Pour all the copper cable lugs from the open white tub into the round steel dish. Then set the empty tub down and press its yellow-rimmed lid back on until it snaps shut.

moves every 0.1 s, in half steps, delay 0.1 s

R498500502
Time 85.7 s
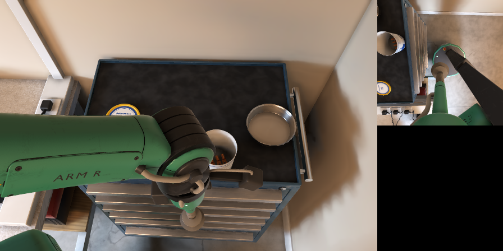C559 R498644288505600497504497400040e432537261

R499512512503500497500
R502530529508502490500
R502550546517502481500
R503564560522502474500
R502572566525502473500
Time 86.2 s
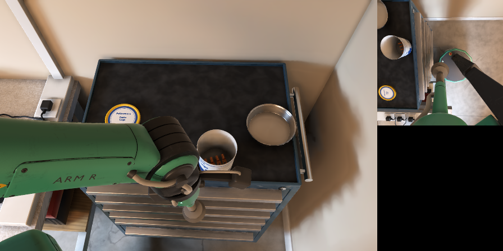C559 R499652294515599505503505400040e432538261

R501572568527504473500
R499560557524504477500e522514521
R497538540518502484500
R497526530513502489500
R496524528512502490500
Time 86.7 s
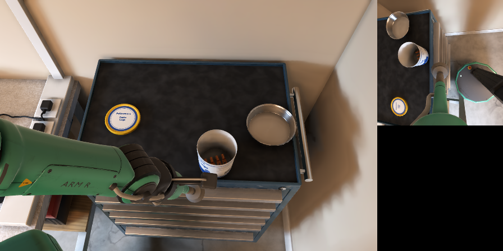C559 R500667309534591523503523403040e437541267

R496524526510502490500
R496528534511504486500
R493542548517508479500
R489552557519510471500
R486550560517512469500
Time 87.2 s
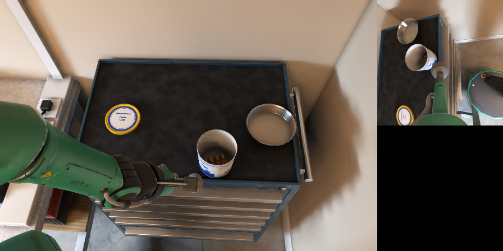C559 R499677318547582532502535406040e444545275

R485546556516512467500
R485538550514512464500
R484536544514512464500
R483530539514510464500
R482528535514508464500
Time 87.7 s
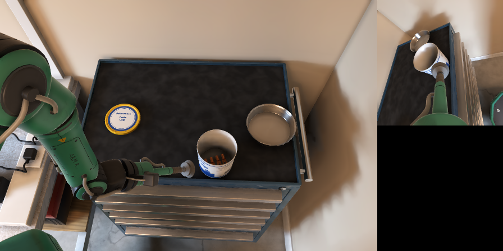C559 R494689332573559534504546411040e446566305

R481522529513506468500
R483518523512506474500
R488514516511504480500
R492508508509502486500
R497502503
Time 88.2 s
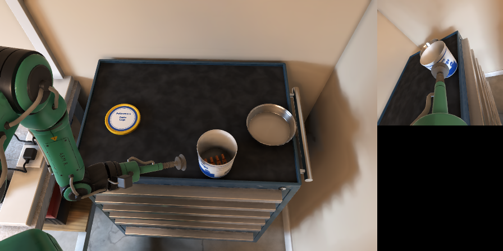C559 R490694338587536534511553416040e433590323

hold
hold
hold
R509512504502500492460
R520524511506498483500
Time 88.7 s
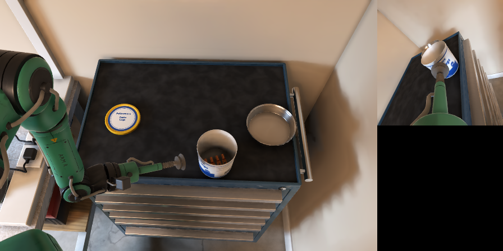C559 R490694339588533535512554417040e432592324

R529532515510498476500
R535530518513498470500
R536522514514500466500
R532512511513500468500
R526504510508498481500
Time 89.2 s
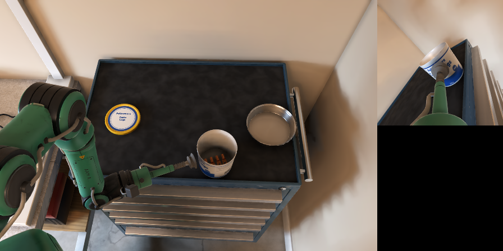C559 R499702342593506537527557422000e437616327

R519500506
hold
R502504498
hold
hold
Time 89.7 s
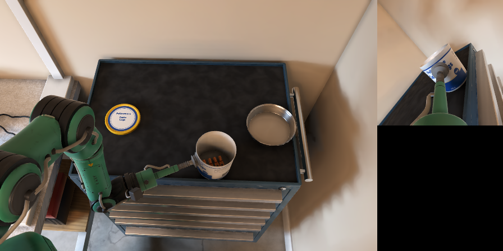C559 R501701343593499538531557424000e442623326

R509484504501498504500
R507462504504496509500
R508444508513492515500
R513442515519490523500
R521444523523488526500
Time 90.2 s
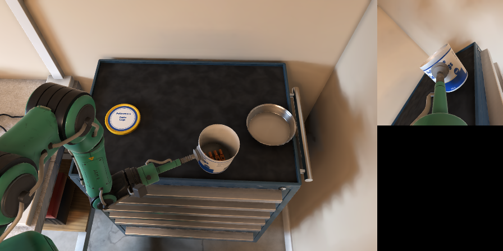C559 R503693345591505542529564429000e444613325

R526450530522488528500
R530460538521488527500
R534468542519490527500
R537478545518490529500
R538486550520492531500
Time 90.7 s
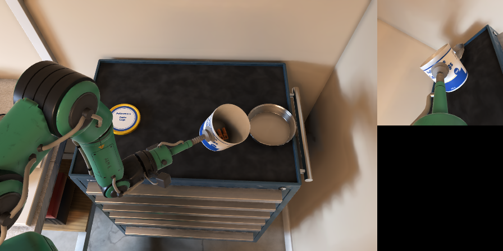C559 R510682354583517553517583446000e453592317

R542490552518492531500
R543492557518494531500
R545496557517494533500
R545498557517496533500
R543500557515498532500
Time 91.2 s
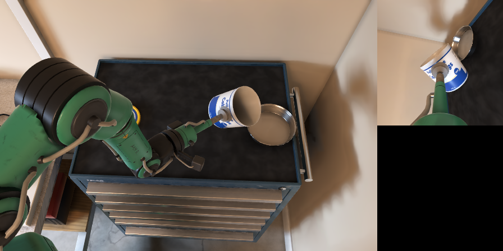C559 R521679368572530563494593463000e460583310

R537504553515500532500
R533506546514500530500
R527508537513502525500
R519508527510502521500
R512506519507502514500
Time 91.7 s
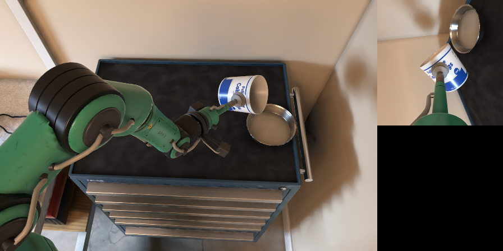C559 R530680379563539567469592476000e465583307

R506502512505500507500
R501502506502500502500
hold
hold
hold
hold
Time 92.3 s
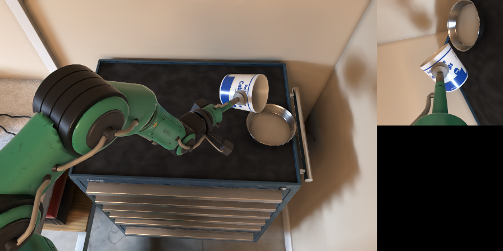C559 R531680381562540568464591478000e466584307

R501502504
R501504506
hold
R501502506
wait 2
R504504501505502507500
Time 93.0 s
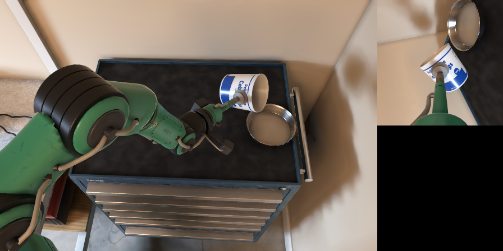C559 R531681381562540568464591478000e466584308

R508506500509504516500
R513510499511506523500
R516512500514508528500
R519512498518510531500
R518508500518512531500
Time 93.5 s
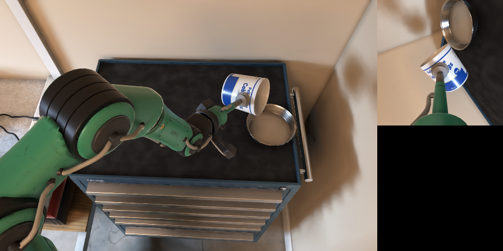C559 R534683380558544569450586488000e468585306

R517506498516512528500
R517504498517514526500
R517502496519516527500
R517500496521516527500
R515500495519516525500
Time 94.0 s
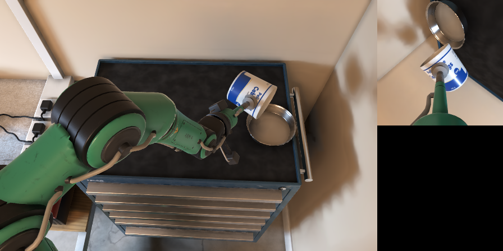C559 R538684379555547569429569509000e471585303

R515500495519518525500
R516502493519518525500
R516502493519518525500
R514500491521516525500
R514500491519516525500
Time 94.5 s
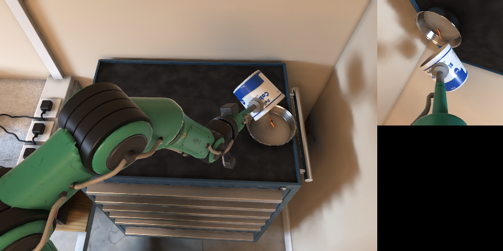C559 R542684376555547569418547533000e473586301

R512502490517516524500
R508502492516514520500
R506504493513510515500
R505504497508508510500
R504502499505504507500
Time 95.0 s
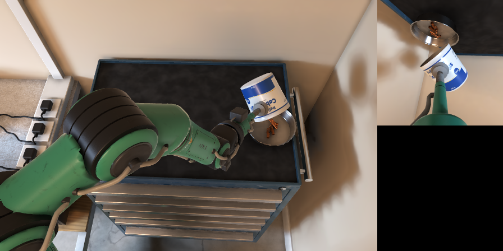C559 R545684373554547570416523550000e475586299

hold
hold
hold
R499500504496498491500
R499498504491496484500
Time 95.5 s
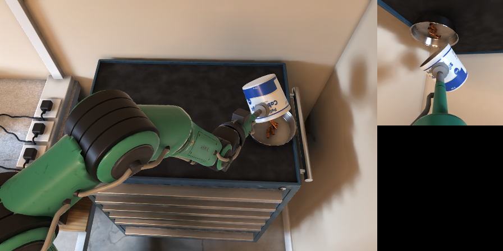C559 R546684372554547570417520552000e476586299

R498498502489494475500
R496498499486492470500
R491502496483492467500
R487504495483492467500
R481506492483494467500
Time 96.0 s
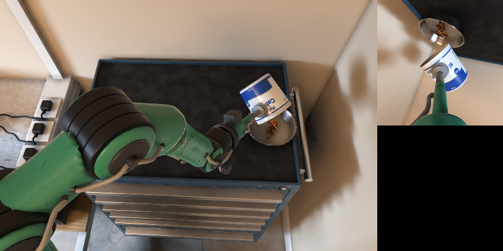C559 R544683371560542568421543543000e474586301

R478508487480494469500
R476506486480494469500
R474506486480494469500
R471506483480496469500
R467506482480496469500
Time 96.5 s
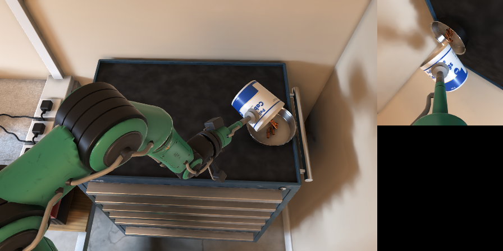C559 R538685367568535565436571529000e471588303

R468506480478496468500
R466506478478496470500
R466506478478498470500
R464508478478498470500
R464508478478498472500
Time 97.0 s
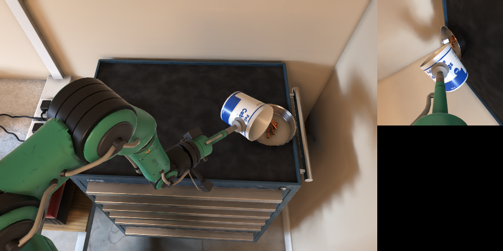C559 R529686361575527560458590511000e467590307

R464506478476498472500
R464506478476500472500
R464506478476500472500
R466506478476500472500
R468506478475502474500
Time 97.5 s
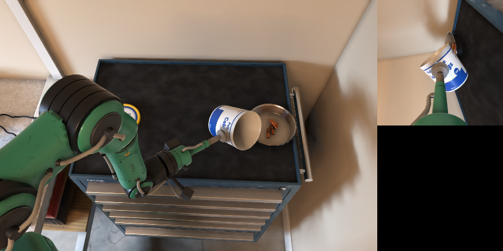C559 R518688355581520556483598490000e461595313

R469506481475502474500
R469506481473502473500
R471504481473502473500
R473506482473504475500
R477510483473504475500
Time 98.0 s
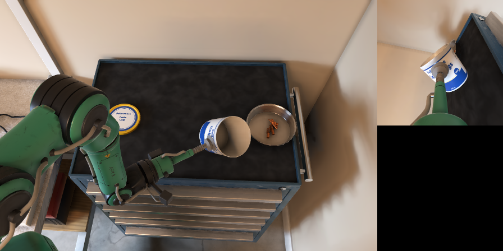C559 R509689349586513550506594466000e453601318

R479512485472504477500
R482516488472504477500
R484518488472506477500e470538524
R488522489472506477500e473542527
R492524492472506479500
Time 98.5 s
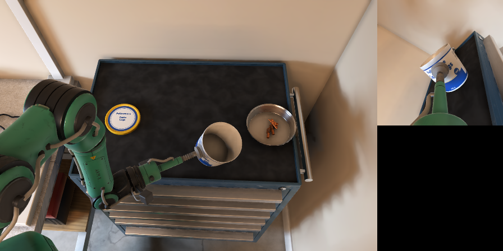C559 R503693345590506543523578442000e446610324

R495524495473506482500
R498520498477506485500
R502524498482504488500
R504526499489502493500
R504520499494500499500
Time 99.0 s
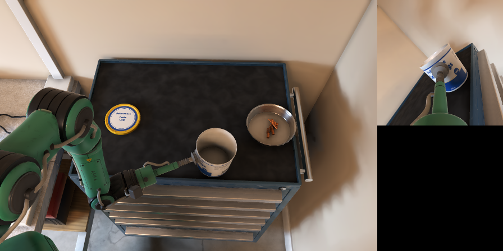C559 R501699344593500537530559425000e441620327

R502512500
hold
hold
hold
R500504498500500502530
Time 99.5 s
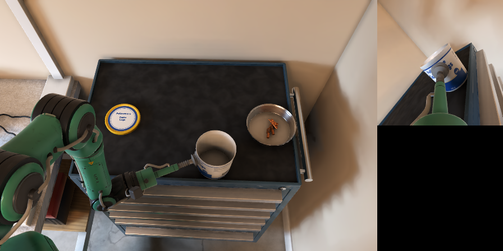C559 R501701344593499537531557424000e441623327

R497502495
R486500491
R472496490499500504500
R460498505499494514500
R457504525498490526500
